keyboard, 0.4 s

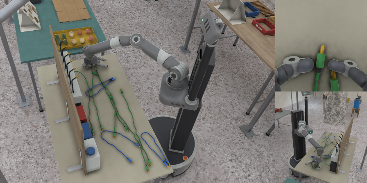R -253 1646 1792, 1 93 38, 96 -12 25, 26, tips 0 -26 158, 30 124 157, 0 24 160, -30 125 157. Base. Camera 2454, 7 73 68, 100 -9 0

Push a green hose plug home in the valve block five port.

> d1 f5 x6 thumb 0 4 -1 middle 0 -5 0
